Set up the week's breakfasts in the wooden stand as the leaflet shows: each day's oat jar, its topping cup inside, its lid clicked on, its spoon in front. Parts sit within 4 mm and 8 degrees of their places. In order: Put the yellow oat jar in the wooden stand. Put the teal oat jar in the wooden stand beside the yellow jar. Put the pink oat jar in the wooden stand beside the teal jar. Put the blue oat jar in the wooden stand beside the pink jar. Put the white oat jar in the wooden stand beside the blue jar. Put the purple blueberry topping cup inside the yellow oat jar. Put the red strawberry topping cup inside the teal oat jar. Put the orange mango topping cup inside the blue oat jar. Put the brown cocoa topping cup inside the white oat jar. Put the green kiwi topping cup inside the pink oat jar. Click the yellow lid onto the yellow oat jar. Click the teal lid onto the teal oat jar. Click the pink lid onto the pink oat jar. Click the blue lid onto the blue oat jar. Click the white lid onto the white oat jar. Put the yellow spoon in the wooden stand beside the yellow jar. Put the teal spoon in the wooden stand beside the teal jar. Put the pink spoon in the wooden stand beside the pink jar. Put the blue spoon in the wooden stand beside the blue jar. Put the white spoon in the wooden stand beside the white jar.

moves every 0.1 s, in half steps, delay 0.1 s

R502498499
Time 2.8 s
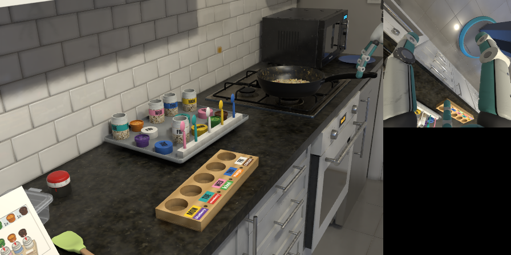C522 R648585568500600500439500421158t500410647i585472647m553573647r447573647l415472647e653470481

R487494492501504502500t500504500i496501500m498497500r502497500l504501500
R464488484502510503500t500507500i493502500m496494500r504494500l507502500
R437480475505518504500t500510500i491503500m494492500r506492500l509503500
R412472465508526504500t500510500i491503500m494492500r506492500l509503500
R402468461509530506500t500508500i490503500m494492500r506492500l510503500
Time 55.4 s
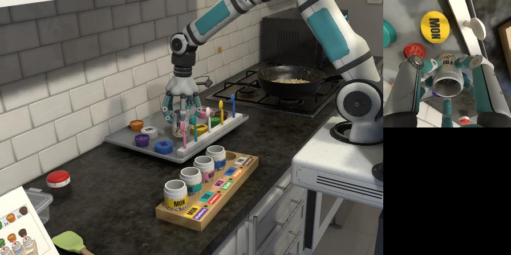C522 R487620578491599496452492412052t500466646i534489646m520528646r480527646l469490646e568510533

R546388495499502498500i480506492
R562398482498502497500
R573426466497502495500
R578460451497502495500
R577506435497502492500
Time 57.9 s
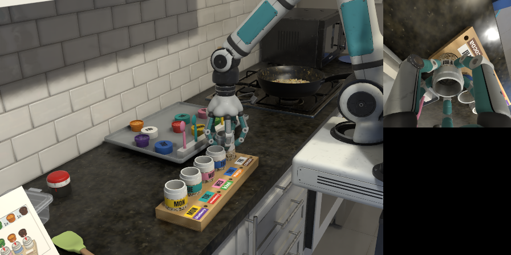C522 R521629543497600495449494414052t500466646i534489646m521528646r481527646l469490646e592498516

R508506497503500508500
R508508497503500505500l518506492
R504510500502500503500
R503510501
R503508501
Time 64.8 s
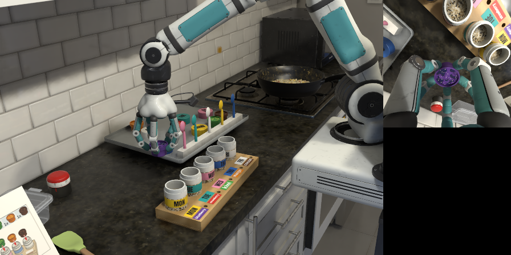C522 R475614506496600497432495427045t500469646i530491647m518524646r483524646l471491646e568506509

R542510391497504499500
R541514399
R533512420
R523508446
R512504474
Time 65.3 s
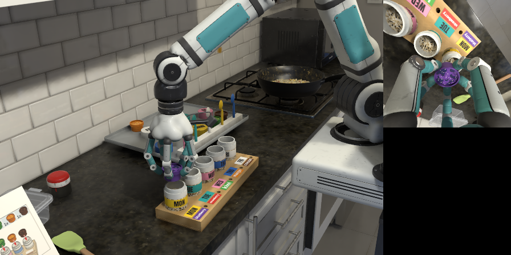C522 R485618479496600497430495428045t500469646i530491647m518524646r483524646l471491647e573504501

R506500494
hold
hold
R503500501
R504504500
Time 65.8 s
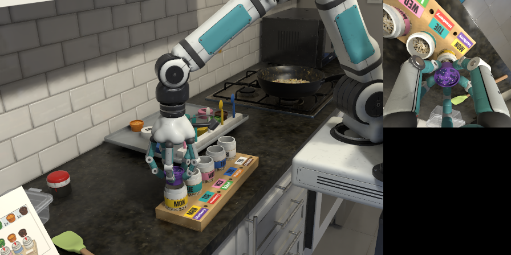C522 R486618477496600496430495428045t500469646i530491647m518524646r483524646l471491647e574504500

R503506498502500499500
R502508499
R503508501
R504508502
R503508501
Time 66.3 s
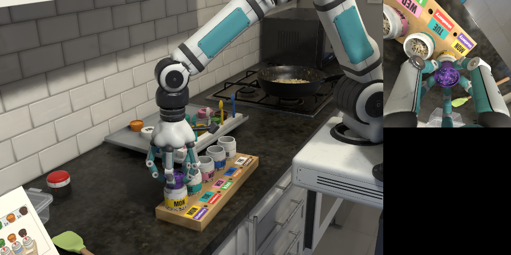C522 R486621477497600497430496428045t500469646i530491647m518524646r483524646l471491647e572504499

R503510501i483503493l516504493
R503510501
R501508502
R501508502
R503508501
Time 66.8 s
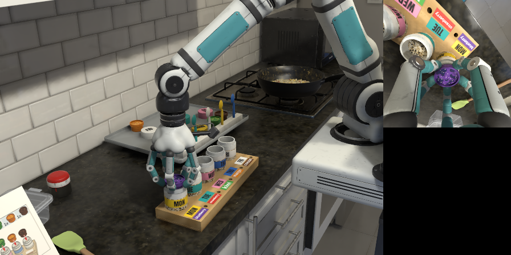C522 R486624477497600497430496428045t500468646i529490647m518524646r483524646l471491647e571505499

R503508501
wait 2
Rt500508497i487503495m494492496r506491496l512503495
R503498501t500503499i496501499m498497499r502497499l504501499
Rt500499500i501500500m500501500r500501500l499500500
hold
R503498501t500499500m500501500r500501500
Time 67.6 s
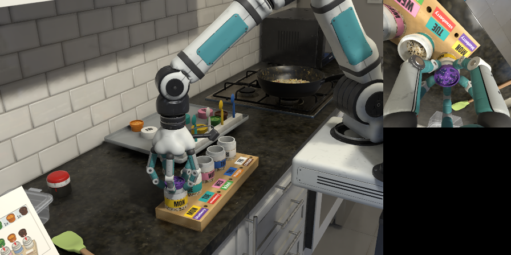C522 R486625477497600497430496428048t500467646i531490647m519525646r482525647l470490647e570505499

R504494502i500499500m501500500r499500500l499500500
R503480508500502500500t500497500i503499500m502502500r498502500l498499500
R501466521t500493500i508497500m504506500r495507500l492497500
R500462552500502500500t500490500i510497499m506509500r493509500l490496499
R498468584500504500500t500491500i509497500m506509500r494508500l490497500
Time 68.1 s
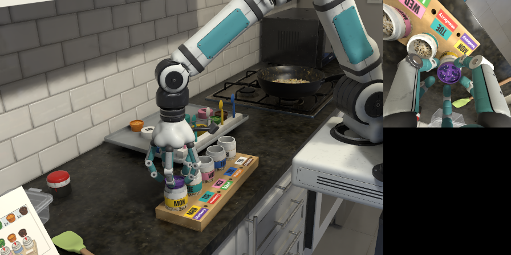C522 R486620480497600497430496429059t500462646i536488647m522530647r479530647l465489647e572504500

R496468606500506500500t500496500r496505500l494498500
R495468616502506499500m502503500
R496468621502506499500i501500500
R496472621502508499500
R497474623502508499500
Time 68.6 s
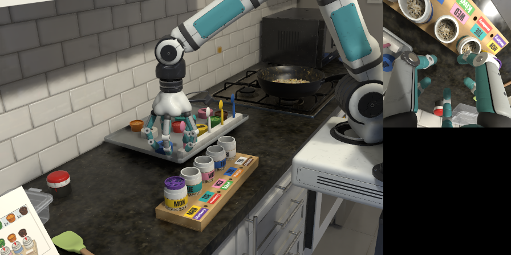C522 R484612511497600497426496433074t500455646i543486647m527537647r474536647l457486647e576502508

R497476623503508501500
R499478623503508501500
R499482623502508499500
R498490624502510499500
R498498624502512499500
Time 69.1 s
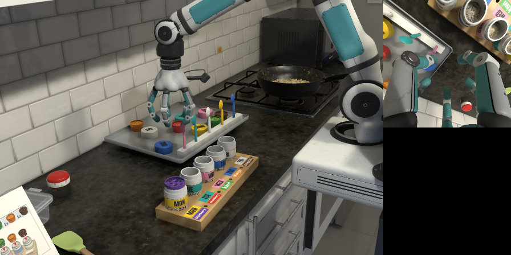C522 R482607545498600498421497439074t500456646i543486647m527537647r474536647l457486647e574504518

R501510622502514499500
R503524621503514498500t500499500
R504542616503516498500
R507554609503516501500
R508560603503516501500
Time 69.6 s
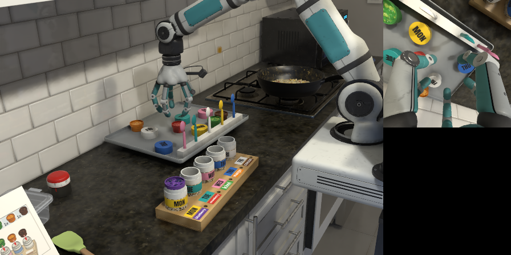C522 R482614578500600499413499451074t500455646i543486647m527537647r474536647l457486647e566511531

R507558595502514499500
R506548574502510499500
R507530552
R505512527503502501500
hold
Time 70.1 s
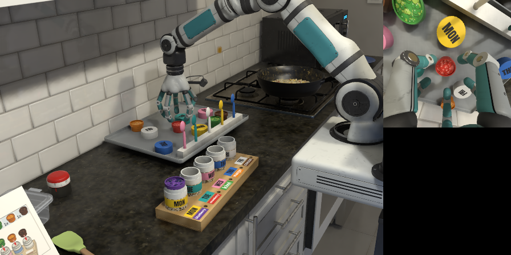C522 R484627599500600499409500459074t500455646i543486647m527537647r474536647l457486647e559521544

hold
hold
hold
hold
R502510499t500503500i496501500m498497500r502497500l504501500
R502522499t500505500i495502500m497496500r503496500l505502500
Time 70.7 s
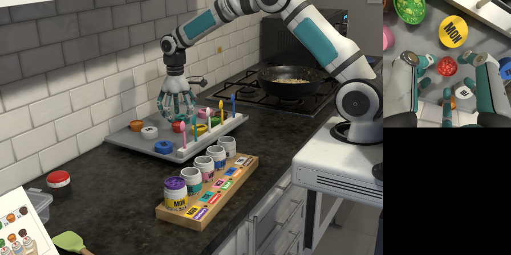C522 R484627599500600500409500459074t500455646i543486647m527537647r474536647l457486647e559521544

R503532501i495502500m497496500r503496500l505502500
R503534501t500505500i495502500m497496500r503496500l505502500
R503526501t500505500i495501500m497496500r503496500l505502500
R502514499t500505500i495501500m497496500r503496500l505502500
R502506499t500505500i495501500m497496500r503496500l505502500
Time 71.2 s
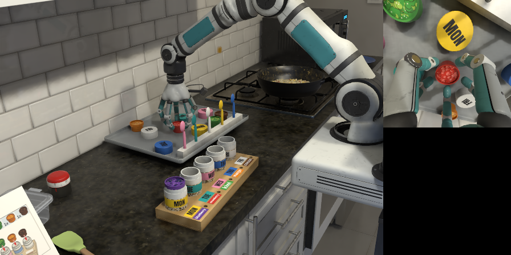C522 R483634599500600500409500459061t500462646i536489647m523531647r478531647l464489647e556524546

Rt500505500i495502500m497496500r503496500l505502500
R503498501500502500500t500505500i495502500m497496500r503496500l505501500
Rt500505500i494502500m497496500r503496500l506501500
Rt500499500i499500500m497496500r501499500l501500500
Rt500503498i493502497m497496498r504495497l506502497
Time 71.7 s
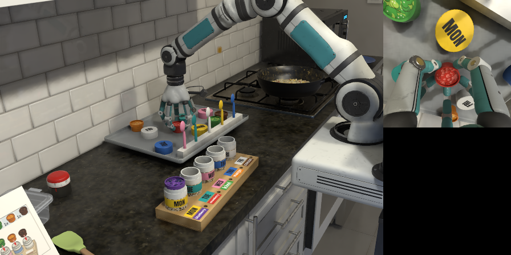C522 R483635599500600500409500460048t500469647i530490648m519526647r481526647l470491648e556524546

Rt500508496i488504494m493491495r507490494l512504494
R503500501501502502500t500512495i483506492m491488493r510487493l517506492
Rt500511496i484505493r509487494
Rl516505493
R502496499
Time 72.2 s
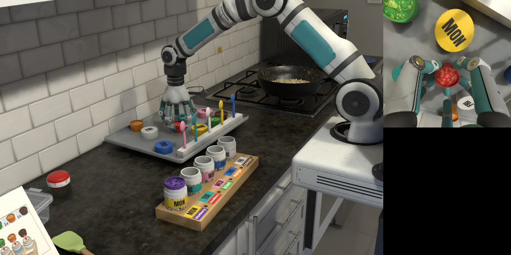C522 R483636599500600500408500460045t500469646i529491646m518525646r482525646l471491646e556524546

R502492496
R499480484500502500500
R492468465
R482456438500504500500
R475450414500506500500
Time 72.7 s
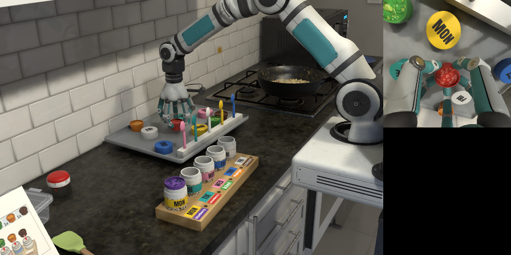C522 R482631593500600500408500462045t500469646i529491646m518525646r482525646l471491647e557522543

R471448400500508500500
R471450393497510499500
R474456391497512499500
R478460389500514500500
R487464385500518500500
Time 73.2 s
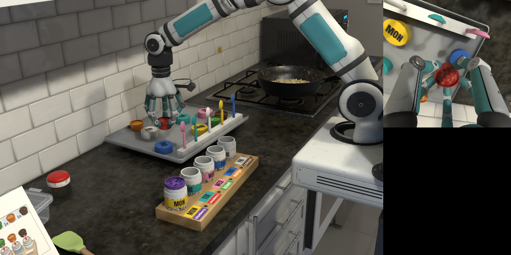C522 R473618565500600500404500471045t500469646i529491646m518525646r482525646l471491647e559514530

R499468385498520501500r508486494l516506493
R516478386498520501500
R530488387498522501500
R542496386497520499500
R550502388497516499500
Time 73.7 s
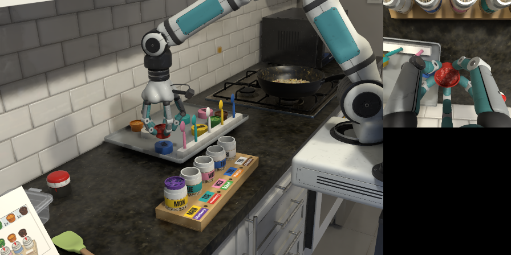C522 R476613533500600501401500490045t500469646i529491646m518525646r482525646l471491647e566507517

R554508391500514500500
R553510393500512500500
R552514399497510499500
R550516407497508499500
R539514426497506499500
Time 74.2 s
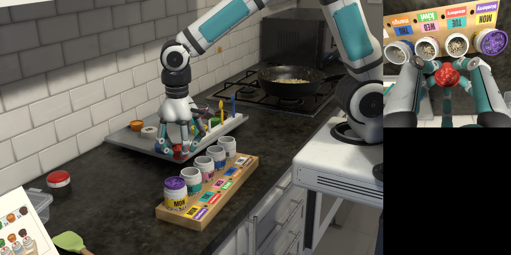C522 R491616500500600501400500503045t500469646i529491646m518525646r482525646l471491647e579501506

R527510450
R514506477
R506500494500502500500
hold
hold
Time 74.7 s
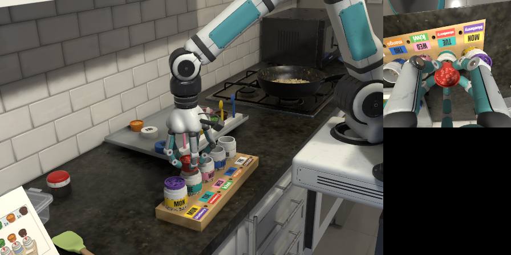C522 R495618493500600500400500505045t500469646i529491646m518525646r482525646l471491647e580501504

hold
R503502501
R506506501
R506510501
R504510502
R503508501
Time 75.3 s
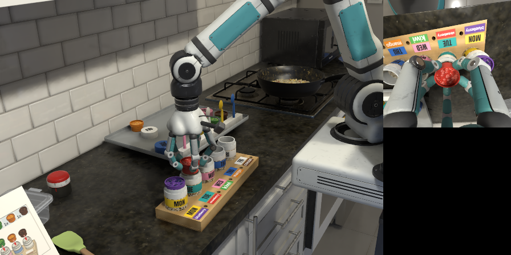C522 R495620494500600500400500505045t500469646i529491646m518525646r482525646l471491647e580501504

R503508501
R503508501
R503508501
R503508501
R503510501i484503493m493488494r507486493l516507493
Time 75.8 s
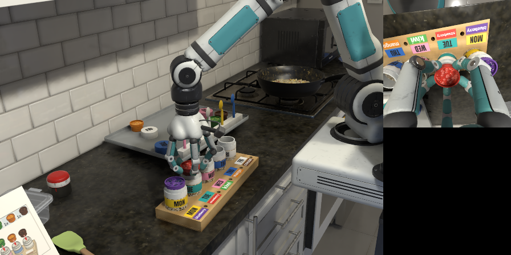C522 R495623494500600500400500505045t500469646i529491646m518525646r482525646l471491647e578502504

R501508502
R501508502
R503504501
hold
Ri485505494m492489495r507487494
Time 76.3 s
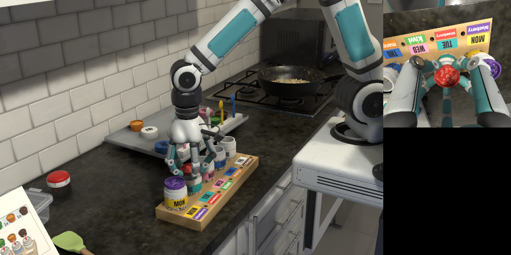C522 R495625494500600500400500505045t500469646i529490646m519524646r482524646l471491647e577502504

hold
Rt500508497i488504495m493491496r506489496l513505495
Rt500503499i495501498m497496498r502496498l505502498
R503498501t500499500i500499500m501500500r500500499l499500500
Ri500499500r500500499
Rt500499500i501500500m501500500r499500500
R503496501t500499500i501500500m500501500r499500500l499500500
R501494502t500498500i502499500m501502500r498502500l498499500
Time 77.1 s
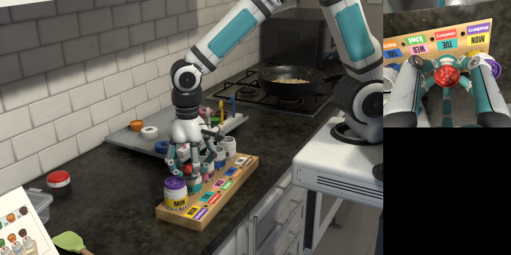C522 R495625494500600500400500505050t500467646i531489647m520526646r480526646l469490647e577502504

R499482506t500494500i507498500m504506500r496506500l493498500
R495468515t500491500i509497499m506508500r495508500l491497499
R482464542498502501500t500491500i510498499m506508500r495508500l491497499
R467470568500504500500t500494500i506499500m504506500r496506500
R456476589501504502500
